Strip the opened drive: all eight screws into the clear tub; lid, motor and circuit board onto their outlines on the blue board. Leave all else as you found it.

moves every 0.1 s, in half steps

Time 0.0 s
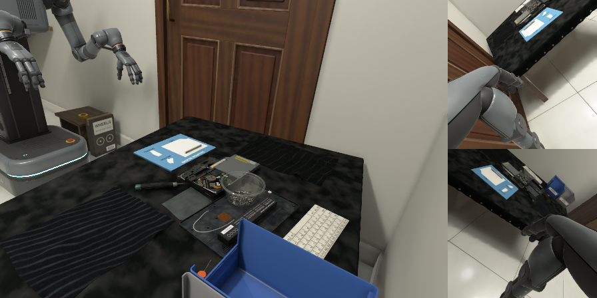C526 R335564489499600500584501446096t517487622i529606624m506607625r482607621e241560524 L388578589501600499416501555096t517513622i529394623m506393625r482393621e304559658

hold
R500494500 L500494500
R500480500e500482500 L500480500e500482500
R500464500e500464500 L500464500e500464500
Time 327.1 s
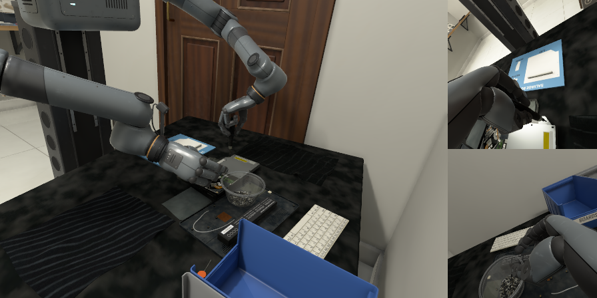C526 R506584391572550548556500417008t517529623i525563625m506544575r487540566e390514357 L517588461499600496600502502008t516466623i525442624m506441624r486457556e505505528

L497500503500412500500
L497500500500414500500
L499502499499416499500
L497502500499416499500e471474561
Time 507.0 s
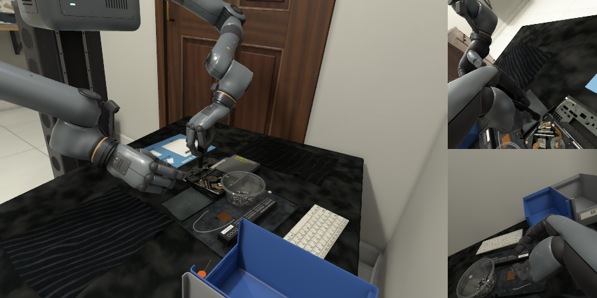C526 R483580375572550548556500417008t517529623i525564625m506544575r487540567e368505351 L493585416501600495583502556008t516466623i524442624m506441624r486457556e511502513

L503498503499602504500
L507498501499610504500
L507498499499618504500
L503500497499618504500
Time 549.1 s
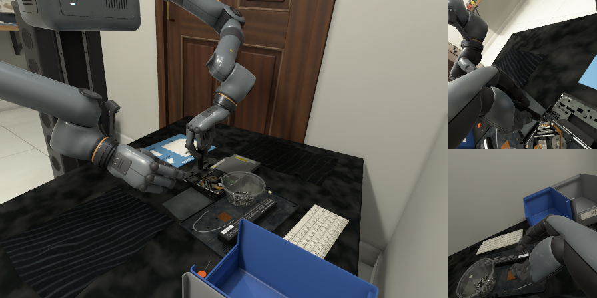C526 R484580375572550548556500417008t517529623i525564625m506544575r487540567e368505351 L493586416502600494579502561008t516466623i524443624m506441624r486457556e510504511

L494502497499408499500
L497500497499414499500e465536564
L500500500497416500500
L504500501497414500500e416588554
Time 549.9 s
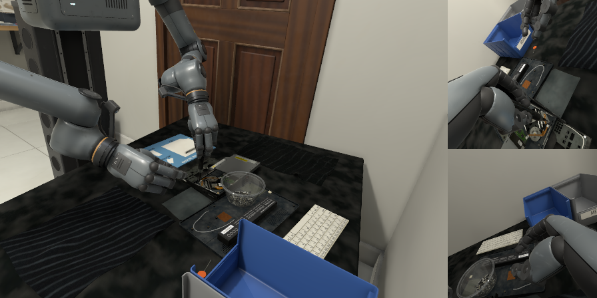C526 R484580375572550548556500417008t517529623i525564625m506544575r487540567e368505351 L493585415506600501452502588008t516466623i524443624m506441624r486457556e477533528

L500502497500398497500
L500502497500400497500e413546426
L501502499501406496500
L501502499503408497500e471514415
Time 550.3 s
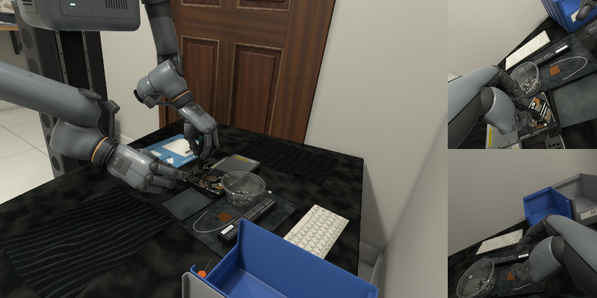C526 R484580375572550548556500417008t517529623i525564625m506544575r487540567e368505351 L494585414505600505406503534008t516466623i524443624m506441624r486457556e458544513

L501502499503410497500e502502415
R500500500 L504502499503414497500
L503494500501430499500e478496425
L500488500501456499500
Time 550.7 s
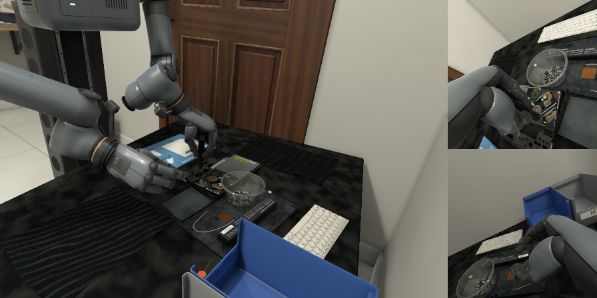C526 R483580375572550548556500417008t517529623i525564625m506544575r487540567e368505351 L494584414502600507402503479008t516466623i524443624m506441624r486457556e455544496

L499490501500520500500
L496494504500582503500
L496498507501610504500
L499498504500616503500
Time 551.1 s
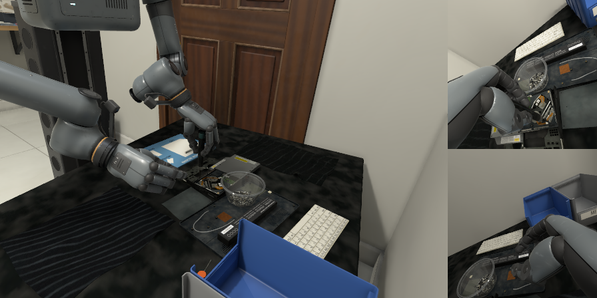C526 R484580375572550548556500417008t517529623i525564625m506544575r487540567e368505351 L493583415504600506407502536008t516466623i524443624m506441624r486457556e461543508

L499498501499618504500
L500498500499616504500e593444588
L503496503496618504500
L504496504496616504500
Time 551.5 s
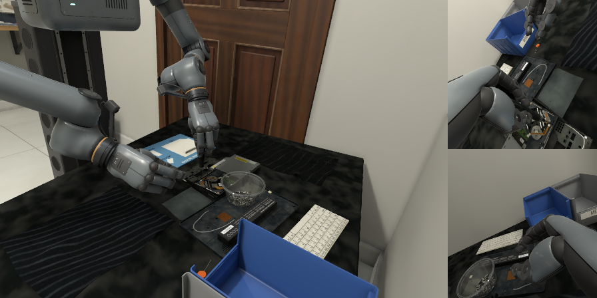C526 R484580375572550548556500417008t517529623i525564625m506544575r487540567e368505351 L494583415506600501467501595008t516466623i524443624m506441624r486457556e480532527

L504496504496606504500e618394517
L507496501496596504500
L506496500497590503500
L499494496499586504500
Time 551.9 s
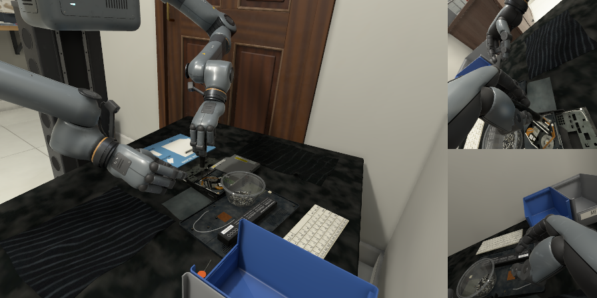C526 R484580375572550548556500417008t517529623i525564625m506544575r487540567e368505351 L494584416504600496538502593008t516466623i524443624m506441624r486457556e503510525

L493494496499584504500e556432434
L494496497499584504500
L496498501499588504500
L500496500496594504500
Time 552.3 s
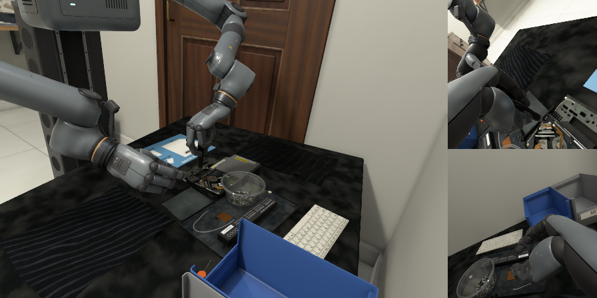C526 R484580375572550548556500417008t517529623i525564625m506544575r487540567e368505351 L493584416500600495585503552008t516466623i524443624m506441624r486457556e512501512

L503498503497604506500
L507500501499612504500
L506500500497616503500e488498384
L504498499497618503500
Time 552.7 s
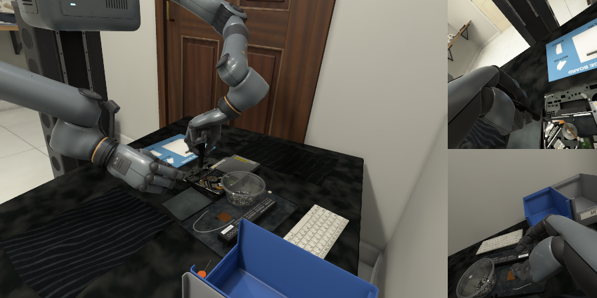C526 R484580375572550548556500417008t517529623i525564625m506544575r487540567e368505351 L495585416493600495596505472008t516466623i524443624m506441624r486457556e510502491

L503498497499618501500e475482388
L501498496500618500500
L501498496499618499500e472482422
L499500496499606499500
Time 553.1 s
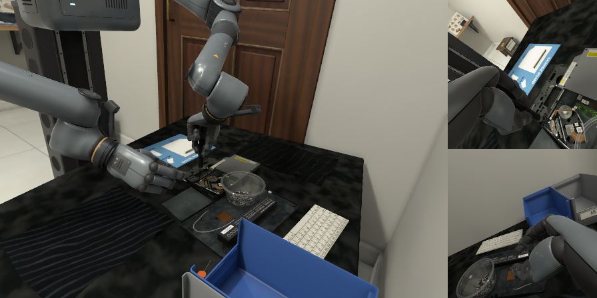C526 R483580375572550548556500417008t517529623i525564625m506544575r487540567e368505351 L495585416492600501541504409008t516466623i524443624m506441624r486457556e504499471

L499504499499574499500
R501500501 L499506501499544499500
L500504500
L499504499
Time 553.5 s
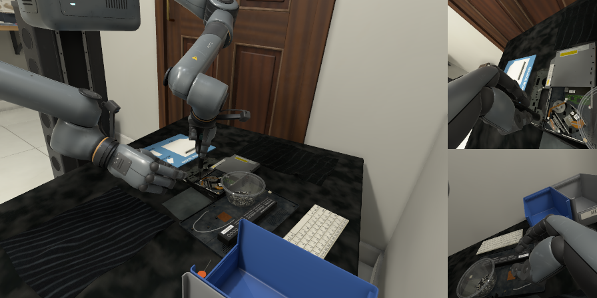C526 R484580375572550548556500417008t517529623i525564625m506544575r487540567e368505351 L495586416493600502514503401008t516466623i524443624m506441624r486457556e503498467

R499500499 L499502499
L499500499500502500500
hold
hold
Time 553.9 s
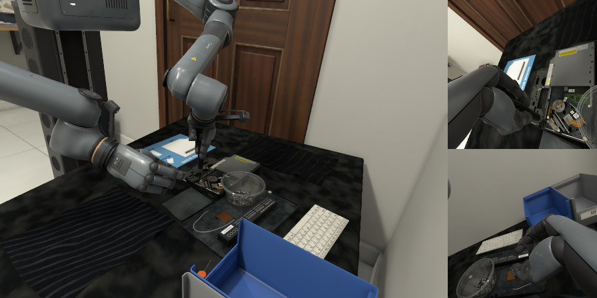C526 R484580375572550548556500417008t517529623i525564625m506544575r487540567e368505351 L495586415493600503513504401008t516466623i524443624m506441624r486457556e502498467

hold
hold
hold
hold
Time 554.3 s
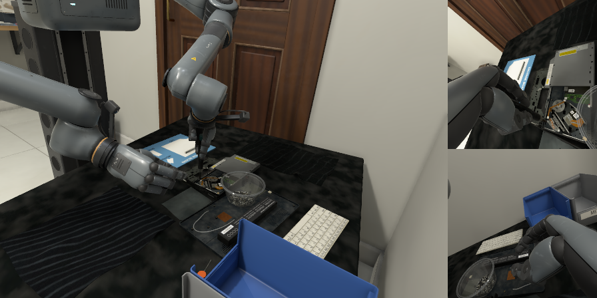C526 R484580375572550548556500417008t517529623i525564625m506544575r487540567e368505351 L495586415493600503513504401008t516466623i524443624m506441624r486457556e502498467

hold
L500496503
L500494503
L501498501
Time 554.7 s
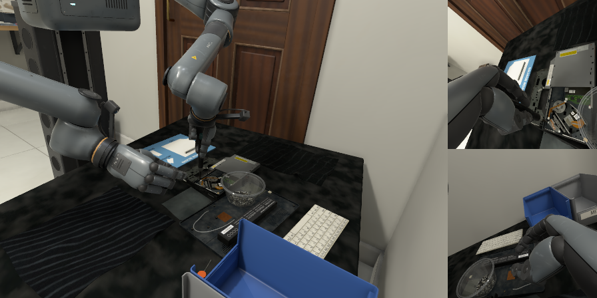C526 R484580375572550548556500417008t517529623i525564625m506544575r487540567e368505351 L495585416493600503513503401008t516466623i524443624m506441624r486457556e503498467

L500504500
hold
L500502500
hold
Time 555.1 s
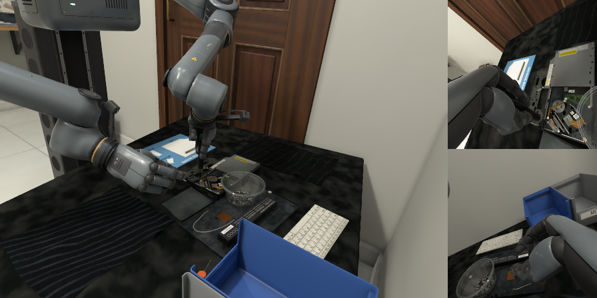C526 R484580375572550548556500417008t517529623i525564625m506544575r487540567e368505351 L495586416493600503513504401008t516466623i524443624m506441624r486457556e503498467

hold
hold
L500502500
L500504500
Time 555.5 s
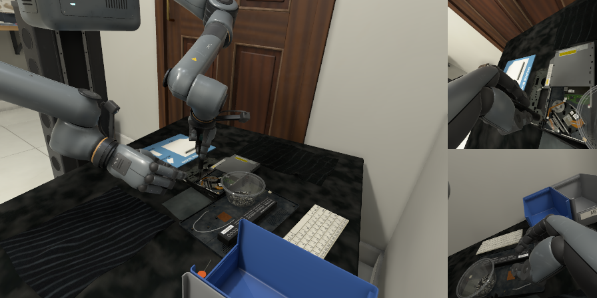C526 R484580375572550548556500417008t517529623i525564625m506544575r487540567e368505351 L495586416493600503513503401008t516466623i524443624m506441624r486457556e502498467

hold
hold
L500502500
hold
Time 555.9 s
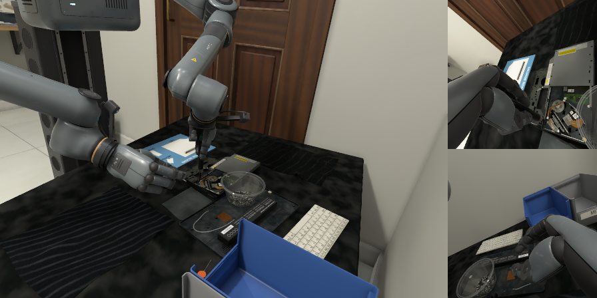C526 R484580375572550548556500417008t517529623i525564625m506544575r487540567e368505351 L495586416493600503513503401008t516466623i524443624m506441624r486457556e502499467

hold
L499502501500480500500
L499502501500458500500e506500508
L500502503500438500500
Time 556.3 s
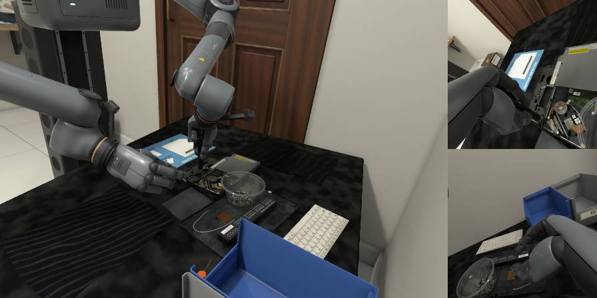C526 R483580375572550548556500417008t517529623i525564625m506544575r487540567e368505351 L495586416493600501533503406008t516466623i524443624m506441624r486457556e503499468

L500502503500422500500
L499502504500416500500
L499502504500416500500
L499502504500418500500e523506562
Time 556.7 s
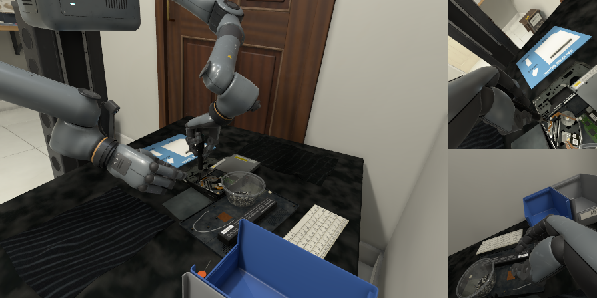C526 R484580375572550548556500417008t517529623i525564625m506544575r487540567e368505351 L495586416494600497582503442008t516466623i524443624m506441624r486457556e507501478

L497502503500418500500
L497500503500418500500
L497500503500418500500
L497502500499420501500e512498576
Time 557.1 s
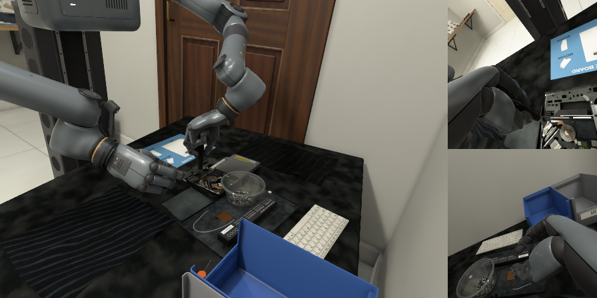C526 R484580375572550548556500417008t517529623i525564625m506544575r487540567e368505351 L494586416497600494600503500008t516466623i524443624m506441624r486457556e511502493

L497502500499420501500
L496500501500420500500
L494500500500420500500
L496502499500424500500
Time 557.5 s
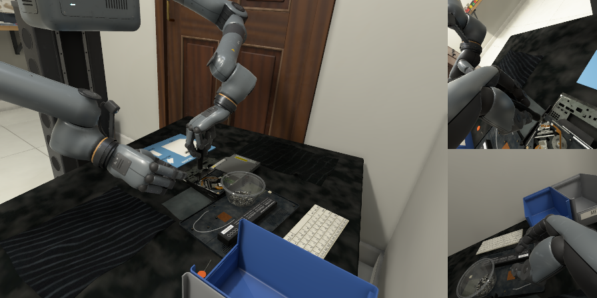C526 R484580375572550548556500417008t517529623i525564625m506544575r487540567e368505351 L493586416501600494586503550008t516466623i524443624m506441624r486457556e512500509

L497502497499428499500
L499502499499436499500
L499502499499442499500
L500500500499442499500
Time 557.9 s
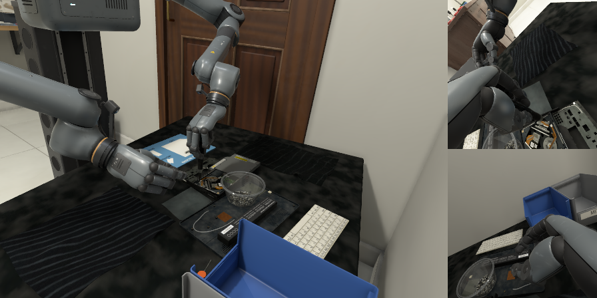C526 R484580375572550548556500417008t517529623i525564625m506544575r487540567e368505351 L493586416504600495548502588007t516466623i524443624m506441624r486457556e510501519

L501502501499440499500
L503502500499432499500
L501502499499426499500e413596538
L501502499500420497500
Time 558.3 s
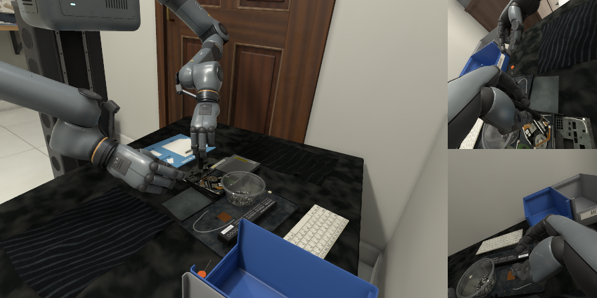C526 R484580375572550548556500417008t517529623i525564625m506544575r487540567e368505351 L493585415506600497498503600008t516466623i524443624m506441624r486457556e497517528

L501502499500418497500
R500500500 L501504499500418497500
L501504499501418496500
L501502499503418497500e420558455
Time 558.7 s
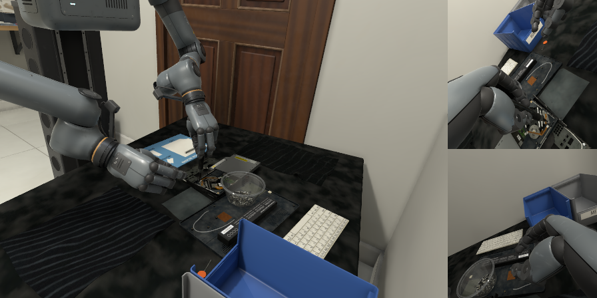C526 R484580375572550548556500417008t517529623i525564625m506544575r487540567e368505351 L493585415507600501441503581008t516466623i524443624m506441624r486457556e477534526

L501500499501422499500
L501494499500434497500
L501488499501448496500
L500484500503472497500
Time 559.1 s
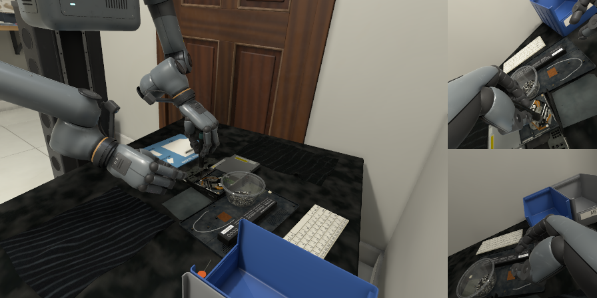C526 R484580375572550548556500417008t517529623i525564625m506544575r487540567e368505351 L494583414506600504412504547008t516466623i524443624m506441624r486457556e464542516

L499484501
L499490501500498500500
hold
hold
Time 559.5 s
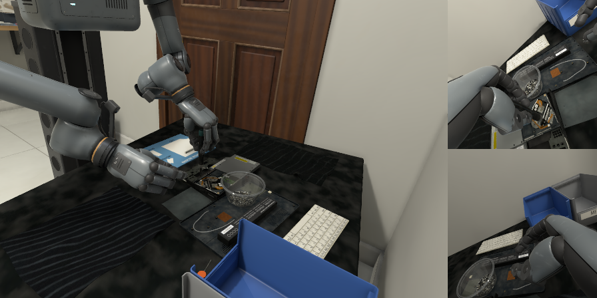C526 R484580375572550548556500417008t517529623i525564625m506544575r487540567e368505351 L494581415506600504411504546008t516466623i524443624m506441624r486457556e463542515

hold
hold
L500500500503546503500e540482536
L499500501503590506500
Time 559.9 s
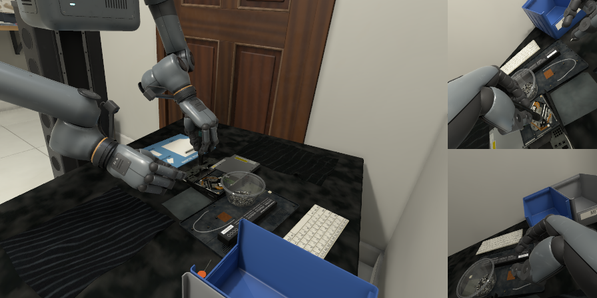C526 R483580375572550548556500417008t517529623i525564625m506544575r487540567e368505351 L493582414506600504424502565008t516466623i524443624m506441624r486457556e467541517

L501498504501606507500e595440568
L503498503500608506500
L507500501499606504500
L510500501497604506500
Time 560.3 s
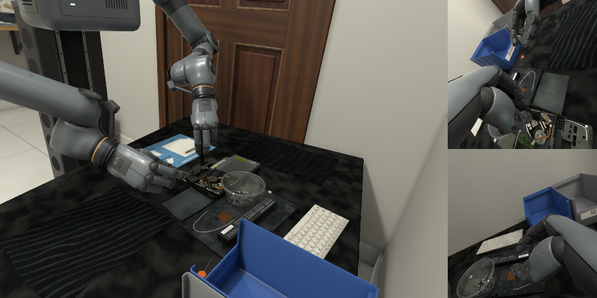C526 R484580375572550548556500417008t517529623i525564625m506544575r487540567e368505351 L493582415506600501484500599008t516466623i524443624m506441624r486457556e488526528

L507498501497596506500
L503496500497592506500
L497498497497590506500
L494498497496590504500
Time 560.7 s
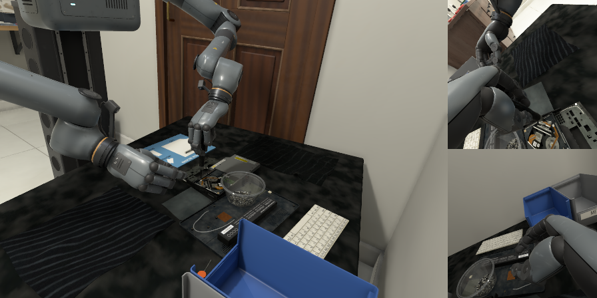C526 R484580375572550548556500417008t517529623i525564625m506544575r487540567e368505351 L494583415502600497559501581008t516466623i524443624m506441624r486457556e507506521

L494498500497594503500
L501500504499602504500
L506500503497608506500
L507500501497608506500
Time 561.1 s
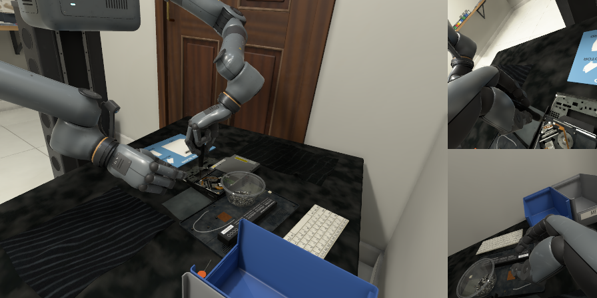C526 R484580375572550548556500417008t517529623i525564625m506544575r487540567e368505351 L494584416498600495596503528008t516466623i524443624m506441624r486457556e510504504

L506500500497610506500
L503500500499608504500e485492393
L504500499497608503500
L504500499497608500500i499518492
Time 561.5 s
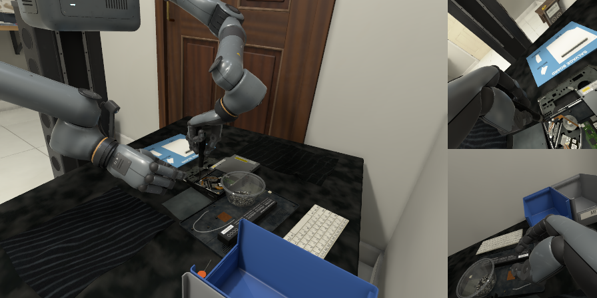C526 R484580375572550548556500417008t517529623i525564625m506544575r487540567e368505351 L495584416491600497581505442008t516466623i524443624m506441624r486457556e507503482

L501500499497608500500e477484427
L500502497497610497500
L499502499497590497500
L496504499499562496500
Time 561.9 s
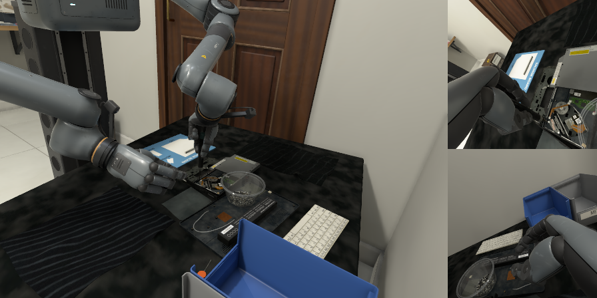C526 R483580375572550548556500417008t517529623i525564625m506544575r487540567e368505351 L495585416492600501523503403008t516466623i524443624m506441624r486457556e503501470

L497506500500532497500
L500504500500514500500
L500502500500504500500
hold
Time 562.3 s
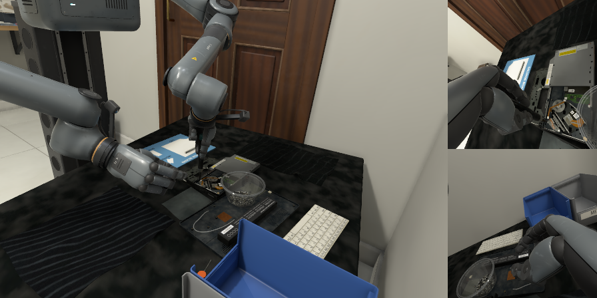C526 R484580375572550548556500417008t517529623i525564625m506544575r487540567e368505351 L495586416493600502513503401008t516466623i524443624m506441624r486457556e502501469

hold
hold
hold
hold
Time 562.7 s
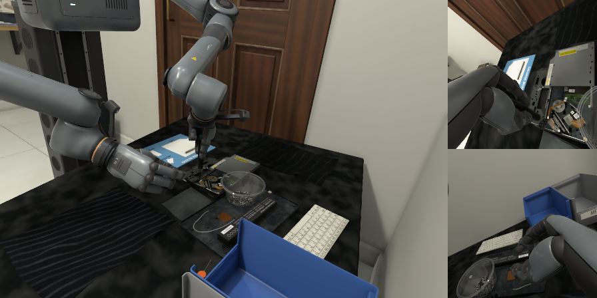C526 R484580375572550548556500417008t517529623i525564625m506544575r487540567e368505351 L495586416493600502513503401008t516466623i524443624m506441624r486457556e502501469

L501496501
L501494501
L501498501
L500504500
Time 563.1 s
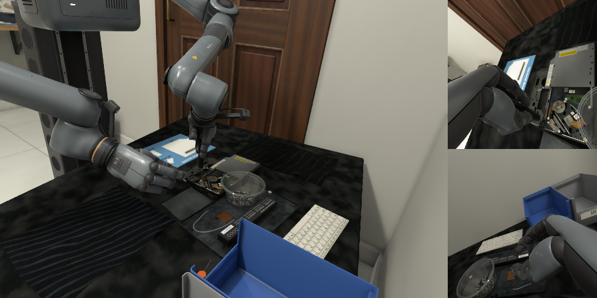C526 R484580375572550548556500417008t517529623i525564625m506544575r487540567e368505351 L495585416493600502513503401008t516466623i524443624m506441624r486457556e503500469

hold
L500502500
hold
hold
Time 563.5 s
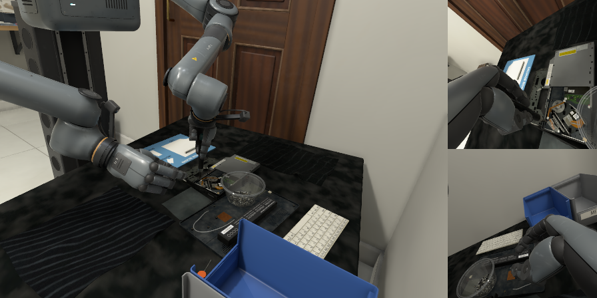C526 R484580375572550548556500417008t517529623i525564625m506544575r487540567e368505351 L495586416493600502513503401008t516466623i524443624m506441624r486457556e502501469

hold
hold
hold
hold
